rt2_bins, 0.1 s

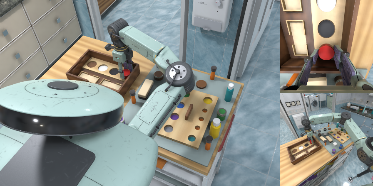R 697 246 45, 0 0 -100, 100 2 0, 46. Base. Camera -87 -342 997, 55 36 -75, 48 -88 -8

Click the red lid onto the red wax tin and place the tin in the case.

0 128 128 128 128 128 128 135 128 128 128
